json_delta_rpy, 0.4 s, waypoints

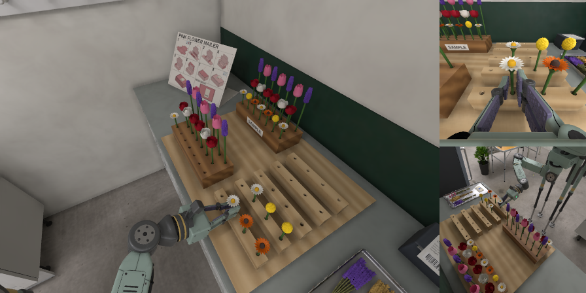R 807 -22 96, 94 1 -34, 1 -100 0, 14. Base. Camera 670 -238 645, 31 60 -74, 88 -48 -2

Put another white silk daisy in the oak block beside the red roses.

{"arm": {"position": {"x": 0.0, "y": 0.0, "z": 4.0}, "rotation": {"roll": 0.1, "pitch": 0.1, "yaw": 0.0}, "grip": 0.04}, "base": {"forward": 0.1, "left": 0.0, "turn_left": 0.0}}
